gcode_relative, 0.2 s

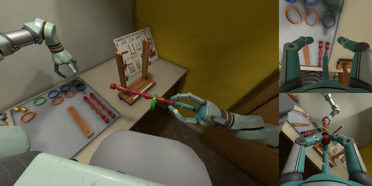R 342 -59 248, 16 99 4, 95 -16 26, 20, tips 0 -18 146, 15 9 146, -15 9 146. L 504 527 167, 0 0 -100, 99 11 0, 73, tips 0 45 146, 38 -22 146, -39 -22 146. Base. Head 12 48. Camera 101 17 552, 65 14 -75, 21 -98 0

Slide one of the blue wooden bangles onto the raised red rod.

T1 G91 G1 X0.3 Y0.4 Z-0.2 A0.0 B0.0 C0.0 S4.7
T2 G91 G1 X13.6 Y15.9 Z-46.1 A0.0 B0.0 C0.0 S75.2
T2 M100 (index) 1.6 -1.5 0.5
T2 M100 (middle) -1.6 -1.5 0.5
